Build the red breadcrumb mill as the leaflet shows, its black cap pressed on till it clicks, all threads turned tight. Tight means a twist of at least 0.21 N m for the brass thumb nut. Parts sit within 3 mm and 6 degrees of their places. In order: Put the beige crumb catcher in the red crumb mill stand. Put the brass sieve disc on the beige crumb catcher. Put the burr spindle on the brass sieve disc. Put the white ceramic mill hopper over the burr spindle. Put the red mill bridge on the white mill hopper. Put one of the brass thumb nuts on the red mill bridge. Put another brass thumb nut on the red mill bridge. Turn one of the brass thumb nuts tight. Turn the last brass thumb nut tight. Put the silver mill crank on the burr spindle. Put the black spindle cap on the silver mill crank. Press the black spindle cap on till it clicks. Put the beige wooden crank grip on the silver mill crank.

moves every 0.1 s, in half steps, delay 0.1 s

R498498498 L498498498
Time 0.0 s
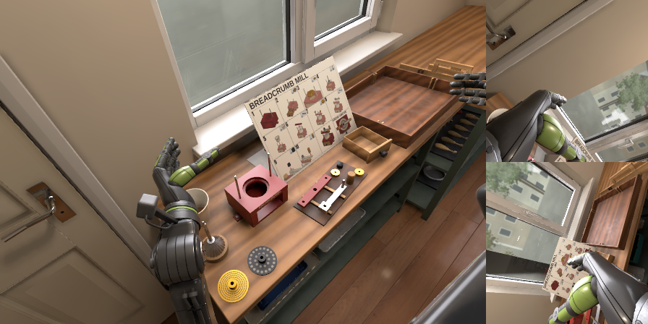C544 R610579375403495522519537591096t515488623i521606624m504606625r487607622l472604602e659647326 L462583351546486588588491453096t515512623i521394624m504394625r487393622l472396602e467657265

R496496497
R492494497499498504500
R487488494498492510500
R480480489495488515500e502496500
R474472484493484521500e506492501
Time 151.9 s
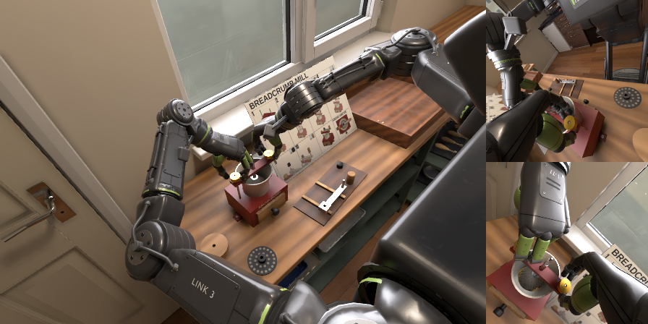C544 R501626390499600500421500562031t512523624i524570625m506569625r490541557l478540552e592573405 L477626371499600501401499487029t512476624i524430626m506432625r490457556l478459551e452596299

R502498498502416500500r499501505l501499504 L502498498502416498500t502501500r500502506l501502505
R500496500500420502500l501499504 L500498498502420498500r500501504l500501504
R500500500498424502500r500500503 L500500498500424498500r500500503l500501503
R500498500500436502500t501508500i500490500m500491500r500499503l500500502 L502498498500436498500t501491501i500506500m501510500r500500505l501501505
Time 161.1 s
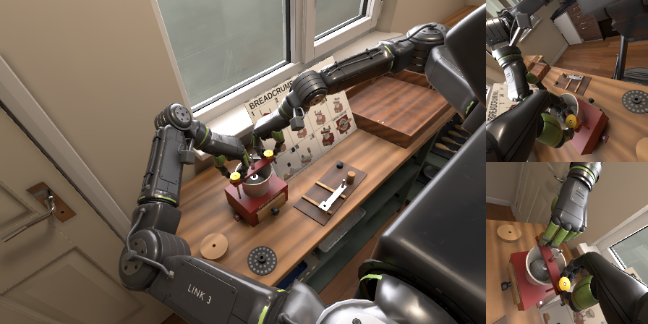C544 R501626391498600500404498528017t510531624i525564626m506563625r490542556l478542551e599572405 L477627372500600502402501481018t510469625i524433626m506440625r490459563l478460557e451597298

R500496498500534498500t511520494i497489497m500492497 Lr500500497l500500498
R499496496502536500500t512521493i497488496 Lt502492498
R499496494502534500500i497487496 Lt501489497i499509498m500503499r500500497l500500498
R499496494500526500500t513519493 Lt501484495i499511497m500505498r500500497l501499498
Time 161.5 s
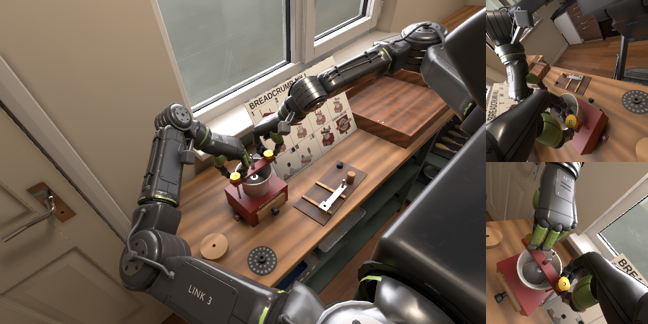C544 R502626391499600500414499552016t509531623i525564626m506561624r489543556l478542551e595570405 L477627372500600502402501481017t510469624i524433626m506440625r490459562l478460556e451597298

R499496496500518500500 Lm500506498l501499498
R499496494500514500500t516518494m500495498 Lr500499497l501499498
R497494491500512500500i497486495m500499499 Lt502486496l500499498
R496494489500512500500
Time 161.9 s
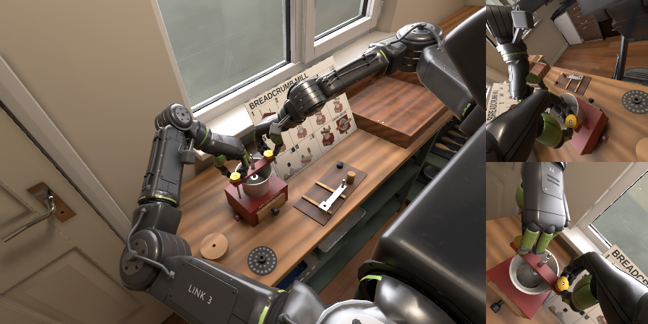C544 R502626392499600500424499565013t510533623i524564626m506558623r489543556l478542551e592570404 L477627372500600502402500480015t509467624i525434626m506441625r490459559l479459553e451597298

R494494489500512500500 Lt501487496i498510498m500504499r500499498l500499498
R494494489500510500500t515518494
R494494489500510500500t515519493i498485495m500498500 Lt502488497i498509498r500499499
R494494489500510500500e483492495 Lt503490497m501503499
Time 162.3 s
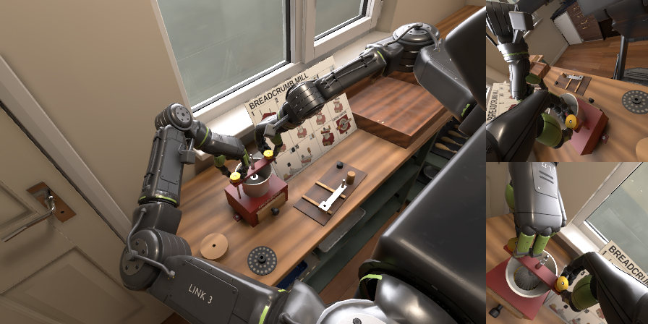C544 R502626392499600501430499571013t510533623i524564626m506558623r489543556l478542551e590570404 L477627372500600502402501480015t508467623i525434626m506441625r490458556l478458551e451597298

R494494489500510500500 Lt504491498i499508498m501502499
R494494489500512500500 Lt504492498i499507498
R492494489498512500500t515517494m499500500 Lm500501499
R492494489 Lt504493499
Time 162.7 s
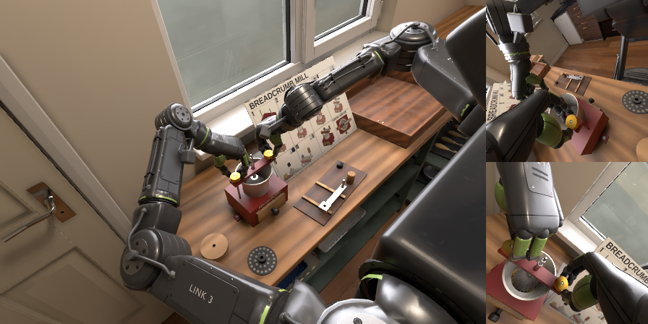C544 R503626392499600501436499577012t510534623i525564626m506558623r489543556l478542551e588569403 L477627373500600502402501480015t508468624i525434626m507441625r490458556l478458551e451597298

R492494489500502502500t515515495i497486495m500501500 Lt503491498m500502500l500500501
Rt515514496i497487496m501499499 Lt503489497i499508498m500503499
hold
R499498496500500500500 Lt503491497
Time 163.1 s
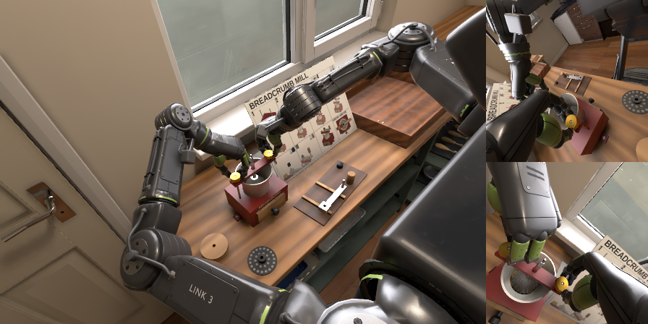C544 R502626392499600501439499579012t509533623i525563626m506558623r489543556l478542551e587569403 L477627373500600502402500480015t508468624i524434626m506441625r490458556l478458551e451597298

Ll500500499
hold
hold
R499498496500500500500
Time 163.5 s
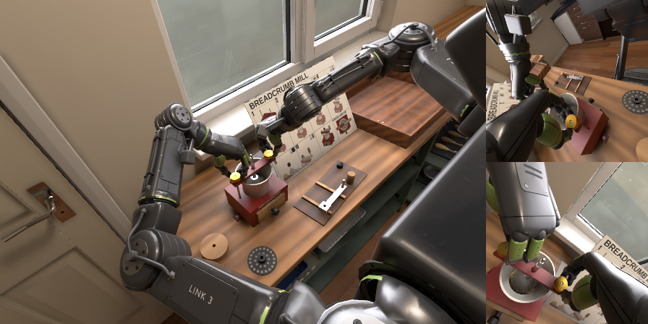C544 R503626392499600501439499579012t510533623i524563626m506557622r489543556l478542551e588569403 L477627373500600502402501480015t508468623i525434626m506440625r490458556l478458551e451597298

hold
hold
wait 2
R494496489500496500500t507508498i498493498 Lt502489497
R490494484498494500500t501501500i500499500 Lt502485496i499510497m500505498
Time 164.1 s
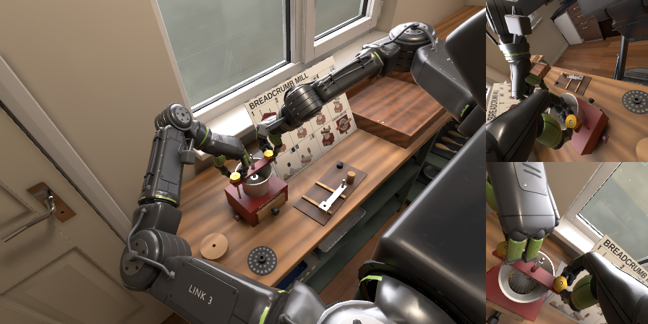C544 R503626392499600501439498579012t511533623i524563626m506557622r489543556l478542551e588569403 L477627373500600502402501480015t508468623i525434626m506440625r490458556l478458551e451597298

R490494484t500498500i500502500m500502500
R492496487498490500500t502496500i500504500m500504500
R494496489500454500500t504492500i500507499m500509501r500499502l500500501 Lt502486496
R497498493500418500500t507492501m500511502r500499504l501498503 Lt502488497i498509498
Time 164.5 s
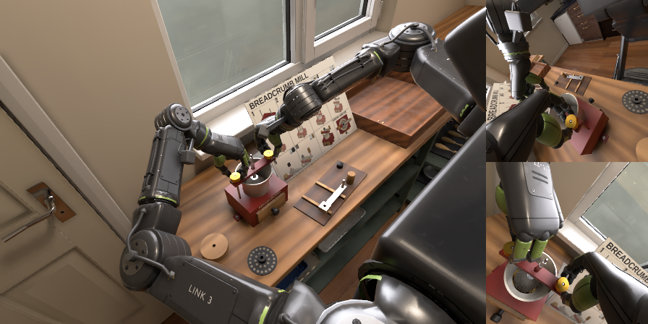C544 R502626391499600500432499574021t509528623i524567626m506561623r489543556l478542551e588569403 L477627372500600502402501480014t507466623i526434626m506440625r490458556l478458551e451597298

R501500496500410500500t507494501i500503500m500511502l501498505e556504507
R502498498500416500500t503498501r500499506l500499503 Lt503490497i498509498m500505499
R500496498500422500500m500501501l500500502 Lt503491498i498508498m500504499
R498498498500424500500r500499505l500500502 Lt504492498i498507498m500503499
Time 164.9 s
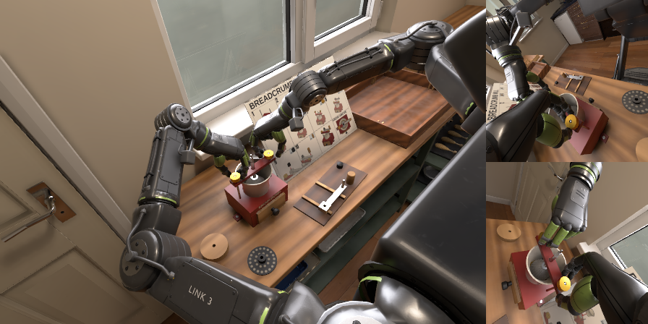C544 R502626391500600500402500518035t515522624i524571626m506573625r490541562l478540556e599570405 L477627372500600502402501480014t507467623i526434626m506440625r490458556l478458551e451597298

R498498498500426500500t500502500i500498500m500499500l501499504 Lt504493499
R499498496500446502500t500511500i500494500m500488500 Lt504494499
R501498494i500494500m500489500 Lm500502499l501500501
Rt500505500i500494500m500494500 Li499507499r500500501
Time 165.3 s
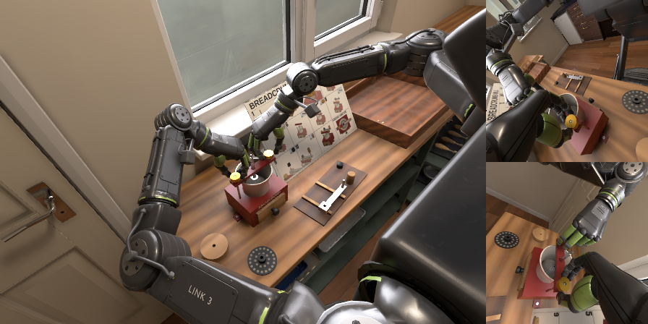C544 R501626391499600500403499474024t515527625i524567626m506566626r490540566l478539559e600575405 L477627372500600502402501480015t508467624i525434626m506440625r490458556l478458551e451597298

Rt500501499i499498499 Lt504494499l501501501
R501498496500502498500t501513496i499493498m500492496r500500499l500500499
R501498496500504498500t502524491i498488496m499486494r500500497l501500497 Li498506498
Rt503531488i498484495m499483492 Lt505495499r500500501l500500501
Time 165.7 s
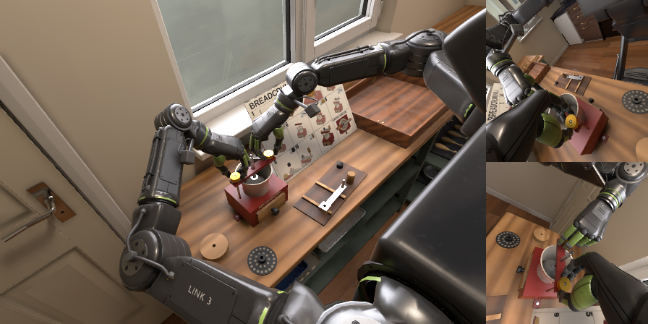C544 R501626391499600500403499475021t515529624i524566626m507565626r490540565l478539559e600575406 L477627372500600502402501480015t508467624i526434627m506440625r490458557l479459552e451597298

R501496496500502500500t502526491i498487496m499485494r500500497l501501497
R500496498t502521493i498490497m500488495r500500497l501501497 Lr500501502l500500502
Lt503492498i499507498m500503499r500500501l501500501
Rr500500497l500500498 Lt503490497i499508498m500504499r499500499l500500499
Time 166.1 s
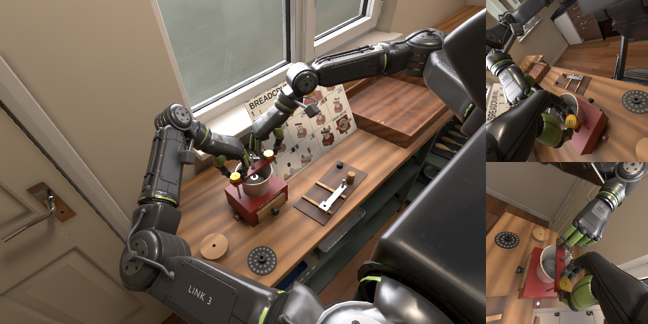C544 R502626391499600500403499476020t515530624i524565625m506565626r490540561l479540555e600575405 L477627372500600502402501481016t508468624i525434626m506440625r490458559l478459553e451597298

Rr500501497l500500498 Lt503489497i499509498
R501498496502502500500 Li498509498r500499498
R501496496502512500500 Lr500499498l500499499
R500496498500526500500r500501498l500501499
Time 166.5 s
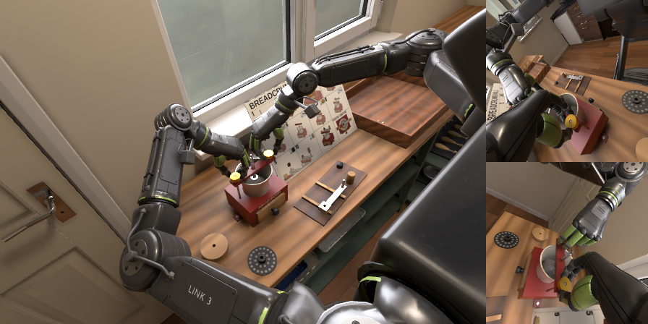C544 R501626391499600500403499478020t515530624i524565625m506565626r490541558l479540553e600575405 L477627372500600502402501481015t508467623i525434626m506440625r490457557l478459552e451597298

R500496498500534500500 Lt503491498
R500496498500538500500t504524491i498488496m499486494r500501498l500501499
R500496498502538500500t506526490i497487496m499485494r500501499l500501499
R500496500502538500500t508529489i497485495m499483493 Lt504492498i499508498
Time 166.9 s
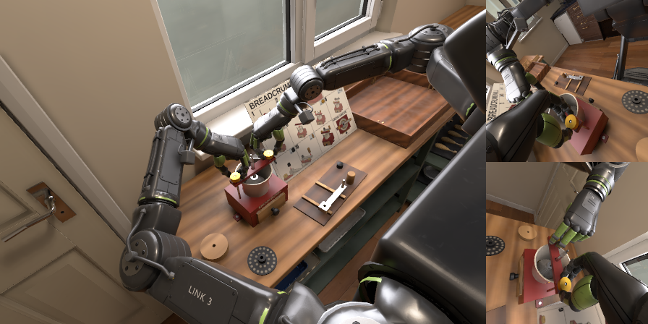C544 R502626390499600500400499503019t511531624i525564625m506565626r490542557l478541551e600572405 L477627372500600502402501480015t507467624i525434626m506440625r490457556l478458551e451597298

R500496500500540500500t509528489r500501499 Li499507498m501503499
R500496498500540500500t510528489m500486494
R501496496502538500500t510526489i497486495m500488494
R501496496500538500500t511525491i497487496m499489495
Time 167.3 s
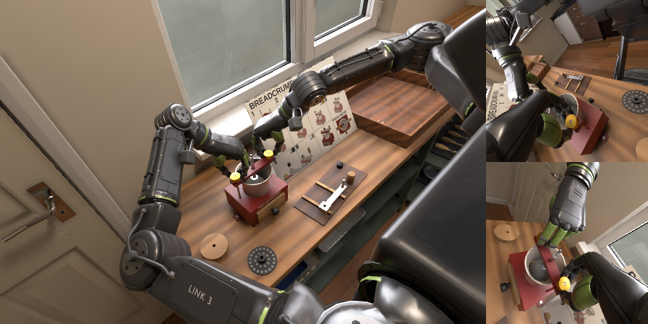C544 R502626391499600500405499531017t510531624i525564625m506562625r490543556l478542551e599571405 L477627373500600502402501481015t508467624i525434626m506440625r490457556l478458551e451597298

R501496496500532500500t512523492i497488496m499489495e478490496
R499496494500522500500
R499496494500516500500t513521492m500494497
R499496494500514500500t513520493m500495498 Lt503491498
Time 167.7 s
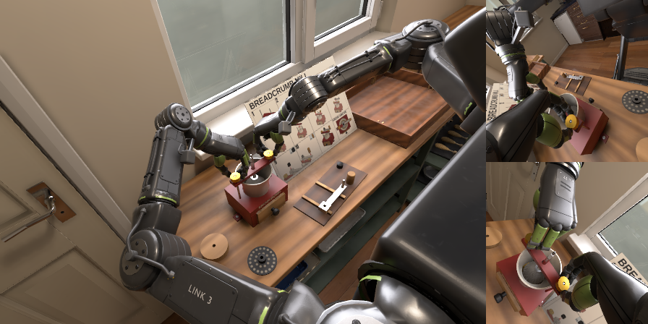C544 R502626391498600500413499550015t510532623i525565625m506560624r490543556l478542551e596569405 L477627373500600502402501481015t508467624i525434626m507440625r490457556l478458551e451597298

R497496493500512498500t514519493i496488496
R497496493500512498500
R499496494500514500500t516519493
R496494489500512500500i498487496m500499500
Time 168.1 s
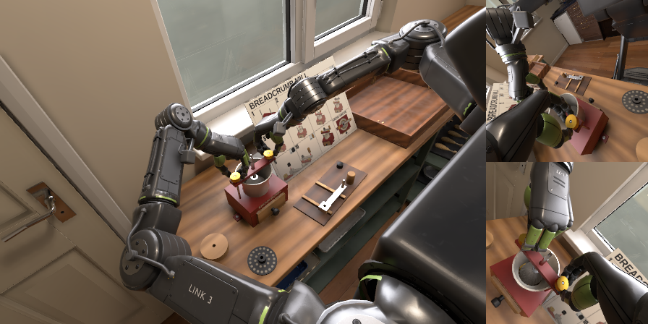C544 R502626392499600500418499558013t511533623i523565625m506557623r490543556l478542551e594569404 L477627373500600502402500481015t508467624i525434626m507440625r490457556l478458551e451597298

R494494489500512500500t513519493i498486495
R494494489500512500500
R494494487500512500500
R494494487500512502500
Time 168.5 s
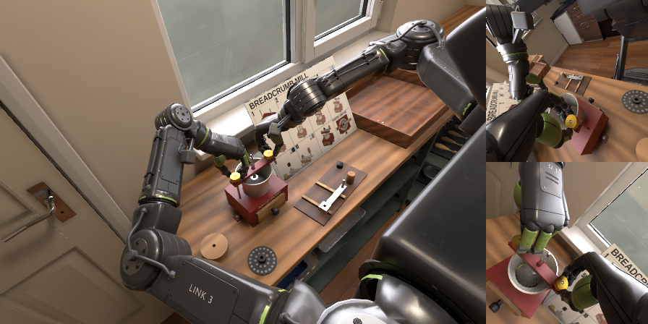C544 R503626392499600501425499566013t512533623i523565625m506557623r490543556l478542551e592569404 L477627373500600502402500481015t508467624i525434626m507440625r490457556l478458551e451597298

R494494489500518502500
R492494489498528500500
R492494489500526500500
Rt516519493i499488496m500496497e483492495
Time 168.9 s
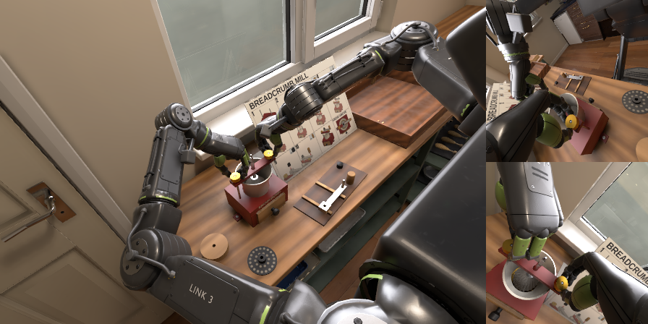C544 R503626392499600500436499577012t510533623i523564625m506557623r490543556l478542551e589569404 L477627373500600502402500480015t508467624i525434626m507440625r490457556l478458551e451597298

hold
hold
R499498496500500500500t517519493i498487496m500499500
hold
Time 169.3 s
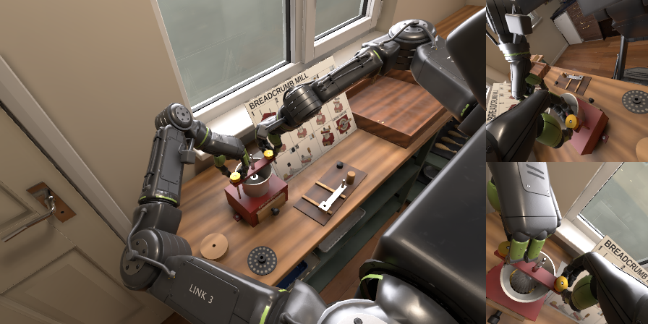C544 R503627392499600501439499579010t510534623i523564625m506554621r490543556l478542551e587567403 L477627373500600502402500480015t508467624i525434626m507440625r490457556l478458551e451597298

Rm500499500
hold
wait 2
R490496488t511517493i499489496
R486494486498496502500t506508498i499495499
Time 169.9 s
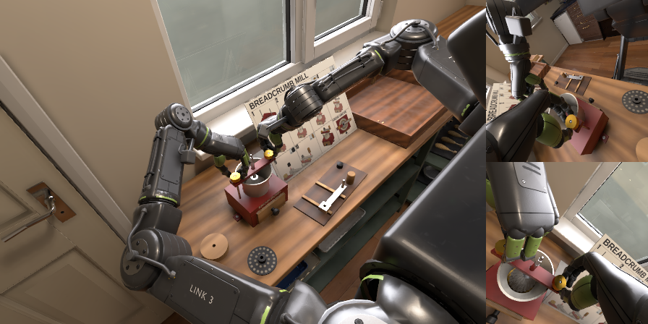C544 R504627393500600501439499580008t514534623i523563625m506553621r490543556l478542551e588568403 L477627373500600502402500480015t508467624i525434626m507440625r490457556l478458551e451597298

R485494481498494502500t500499500i500501500
R485494481t501498500i500502500m500503500 Lt504492498
R488494484498490500500t503496500i501503500m500505501
R494496487498462500500t506493501i500507500m500514502r500499502l500499502 Li498507499
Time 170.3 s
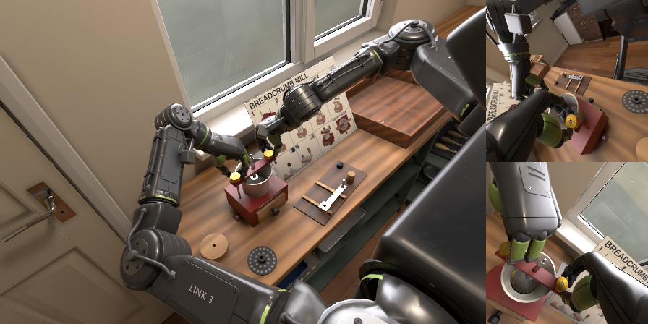C544 R502626392500600501438499578014t509531623i522565625m506554621r490543556l478542551e587568403 L477627373500600502402501480015t508467624i525434626m507440625r490457556l478458551e451597298

R494496489500432502500t507492501i501509500m501518504r500499504l500499503 Lt503491498
R494496489500418500500t505492501i501505500m501520504r500497505l501497504e551510508
R499498496500416500500t502496500i501499500m501509502r500499506l501499505e546506505
R500498498498418500500t499500500m500500501 Lt504494499
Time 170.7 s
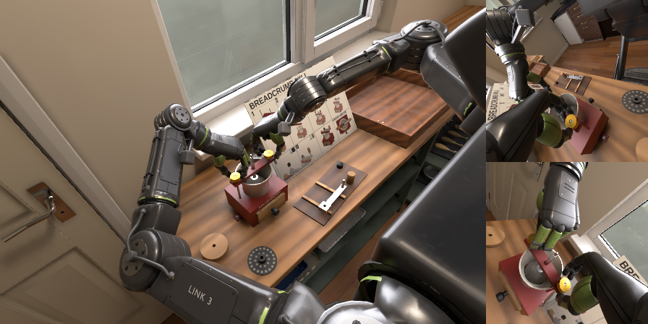C544 R501626390500600501408500539036t516522624i523573625m506573625r490540560l478539555e595569405 L477627372500600502402501480015t508467624i525433627m507440625r490457556l478458551e451597298

R502498498500424500500t499505500m500497500r500500505l500500504 Lt504495499m500503499l501501500
R500498498500450502500t499512500i500489500m500488500 Lt505495499i499507498r500500501l501501501
Rm500488500 Lt505496499i499506498m500502499r500501502
Rt500505499i500497499m500497499r499500500 Lr500501502l501501502
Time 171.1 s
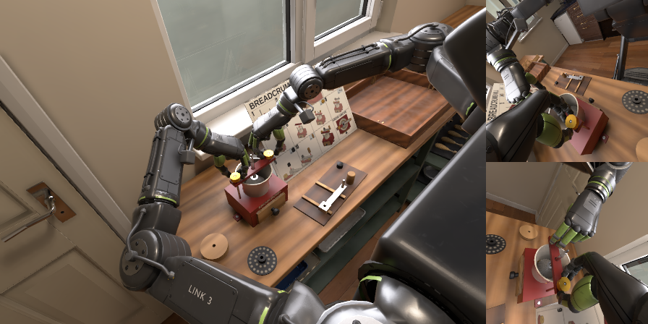C544 R501626391499600500400499496023t515528624i524567626m507567625r490540566l478539559e600572405 L477627372500600502402501480016t508468624i525434626m506440625r490457557l478459552e451597298

R501498496500502500500t501514495i498494497m499497497r500500497l501500498 Lt504494499r500501502
R501498496500504500500t503526490i498489495m499492495 Lt503490498i498508499m500504499
R501496496500504500500t503527489i498486495m499490495r500500497l501501497 Lt503487497i498510498m500505498r500499499l500499499
R499496496t502521493i498486497m500492498r500500497 Li498509498r500499498
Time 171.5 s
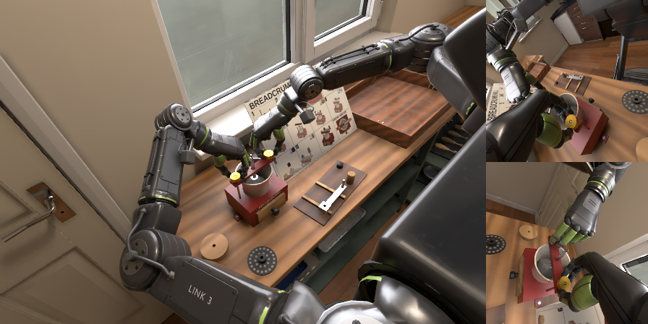C544 R502626391499600500400499498019t515531623i524567625m506564624r490540564l479539557e600572405 L477627372500600502402501481015t508467624i525434627m506440625r490458559l479460553e451597298

R499496496502502500500t502517494i498488497m500494498r500500497l501500498 Lt503491498i499508498m500504499r500499498l500499498
Rm500495499r500500497l500500498 Lt504493498i499507498m500503499r500499498
Rt502518494r500500497l500500498 Lt505495499i499506498m500502499r500500499
Lt505496499m500501499r500500501l500500501
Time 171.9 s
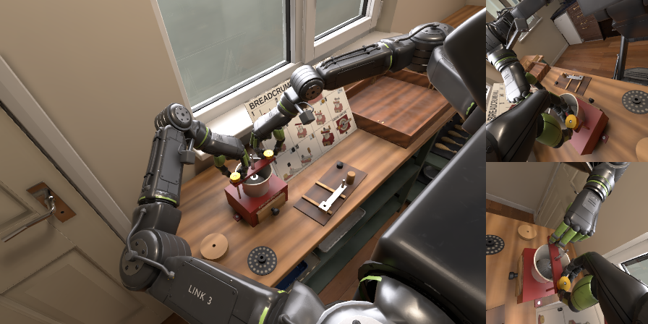C544 R502626391499600501400499499019t515531624i524566625m506564624r490540560l479540555e601572405 L477627372500600502402501481015t508467624i525434626m506440625r490457556l478458551e451597298

Rr500501497l500501498 Lr500501502l501501502
Lt504493498m500502499
Lt503489497i498508498m500504499
R499496496r499501499l500501499 Lt503486496i498510497m500506498r500499499l500499499
R497496495 Lt504486496r500499498
Ll500499498
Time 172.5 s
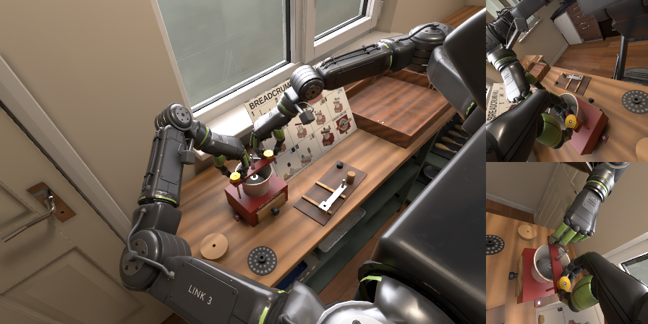C544 R502626391499600500400499499019t515530624i524566625m506563624r490541557l478541552e601572405 L477627372500600502402501481014t508467623i525434626m506440625r490457558l479459552e451597298

Rt502520493i498488496r500502499l500500499
Rt502523492i498486496m500493498
Rt503526490i498485495m500492497 Lt503487497i498509498r499500499
R499496496500506500500t503528489i498484495
R499496496500520500500
R499496496500530500500 Lt503490497i498508498m500504498
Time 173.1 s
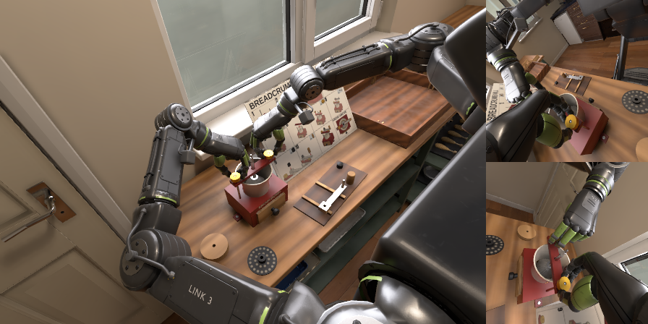C544 R502626391499600500400499501019t515530624i523566625m506563624r490543556l478542551e600571405 L477627372500600502402501481014t507467623i525434626m506441625r490457556l478458551e451597298

R499496496500534500500t504525490i498486495m500493497 Lt504492498m500503499
R498496498500536500500i498487496e486488498 Lt504493498i499507498
R498496498502536500500t507525491
R498494498502534500500t509527489i498486495m500490496
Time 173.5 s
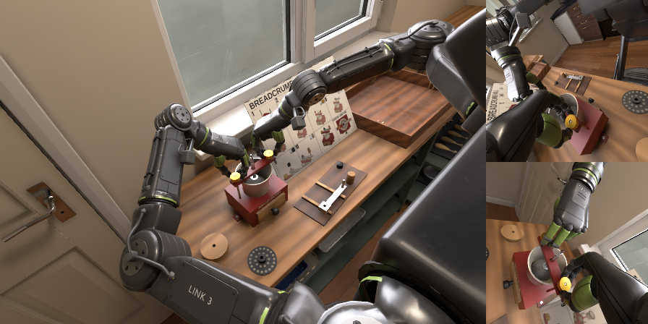C544 R502626390499600500403499525018t510531623i524564625m506564624r490543556l478541551e599569405 L477627372500600502402501480015t507467623i525434626m506440625r490457556l478458551e451597298

R498494498500534500500t510527489 Lt504491498
R498494498500536500500t512527489 Lt503490497i498508498m500504498
R498494498502536500500 Lt503489497
R498494498502532500500t514527489
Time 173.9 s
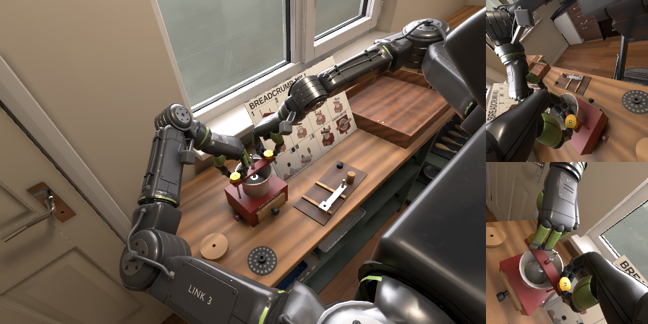C544 R501626391499600500413499549017t508531623i525563624m506564624r490543556l478541551e595569405 L477627372500600502402501480015t508467623i525434626m506440625r490457556l478458551e451597298

R498494498500524500500t515527489e479490495 Lt503489497i498509498m500505498
R497494495500516500500t516527489i496486495 Lt503488497
R497494495500512498500
R499494496500512498500t519527489m500493497
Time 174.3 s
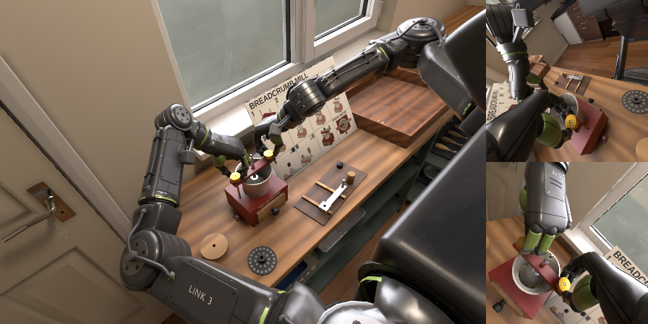C544 R502626391498600500423499563015t507532623i525563624m506562624r490543556l478541551e592567404 L477627372500600502402501480014t507467623i525434626m506440625r490457556l478458551e451597298

R499494496502514500500 Lt503490498
R499494496502514500500 Li498508498m500504499
R501498496500498500500t521527489 L501498496t504491498
hold
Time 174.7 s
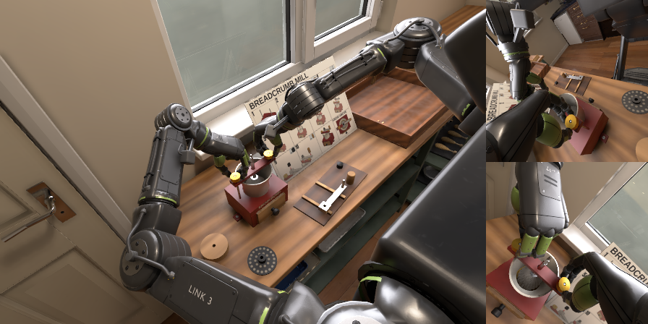C544 R502626391499600501429499570015t508532623i525564625m506561623r490543556l478541551e590567403 L477627372500600502402501480015t507467624i525434626m506440625r490457556l478458551e451597298

Ri497484495m499498500
hold
hold
R490496486498496500500t512519493i498488496m500500499 Lt504491498i499506499m501502499
R488496484t504505499i500496499m501500500 Lt504493499m501501500
